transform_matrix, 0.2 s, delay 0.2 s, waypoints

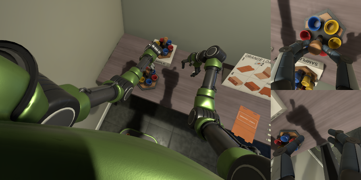R 650 -159 1061, -1 -2 -100, -43 -90 2, 63, tips 0 -40 145, 12 40 147, -12 39 147. L 617 110 967, 0 -22 -98, -8 97 -22, 28, tips 0 24 145, 12 -22 146, -12 -22 146. Base. Camera 91 21 1816, 37 13 -92, 34 -94 0
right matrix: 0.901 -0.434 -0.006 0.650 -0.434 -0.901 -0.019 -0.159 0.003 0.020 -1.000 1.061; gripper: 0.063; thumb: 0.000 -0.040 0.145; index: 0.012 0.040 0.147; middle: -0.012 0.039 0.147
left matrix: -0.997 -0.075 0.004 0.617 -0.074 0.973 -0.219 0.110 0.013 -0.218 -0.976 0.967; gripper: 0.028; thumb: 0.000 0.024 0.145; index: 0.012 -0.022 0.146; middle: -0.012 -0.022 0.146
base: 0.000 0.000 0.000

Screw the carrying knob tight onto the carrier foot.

right matrix: 0.901 -0.434 -0.006 0.650 -0.434 -0.901 -0.019 -0.161 0.003 0.019 -1.000 1.061; index: 0.012 0.040 0.146; middle: -0.012 0.040 0.147
left matrix: -0.567 0.806 -0.170 0.619 0.824 0.555 -0.117 0.109 0.000 -0.206 -0.979 0.967; gripper: 0.014; thumb: 0.000 0.015 0.143; index: 0.012 -0.017 0.145; middle: -0.012 -0.017 0.145
